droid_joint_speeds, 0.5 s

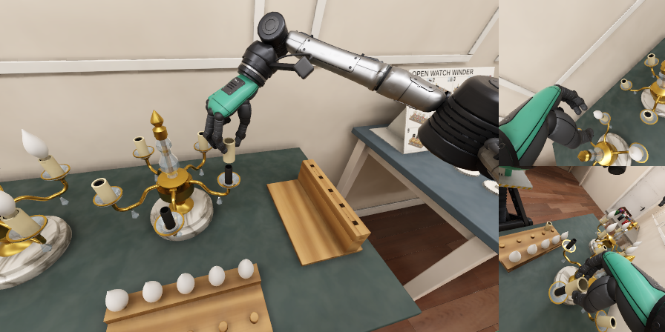R joints 105 37 -84 78 128 -84 -68, 516 -79 272, 1 3 -100, -35 94 2, 21, tips 15 29 124, 23 65 125, 6 65 125, -10 43 56, -22 42 51. L joints 119 61 -68 85 88 -94 14, 537 329 462, -1 -1 -100, -98 20 1, 35, tips 15 -22 125, 23 -72 126, 7 -72 125, -10 -40 66, -22 -39 59. Torso joints 221. Base. Head -14 32. Camera 154 -22 519, 73 -21 -65, -24 -97 4

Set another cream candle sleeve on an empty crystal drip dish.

[-0.04, 0.01, -0.01, 0.03, -0.03, 0.04, -0.01, 0.94, -0.003, 0.000, 0.001, 0.000, 0.000, 0.000, 0.000, 0.000, 0.000, 0.000, 0.000, 0.000, 0.000, 0.000, 0.000, 0.00, 0.00, 0.00, 0.00, 0.00, 0.00, 0.00, 0.64, 0.000, 0.000, 0.000, 0.000, 0.000, 0.000, 0.000, 0.000, 0.000, 0.000, 0.000, 0.000, 0.000, 0.000, 0.000, 0.000, 0.000, 0.000, 0.000, 0.00, 0.00]
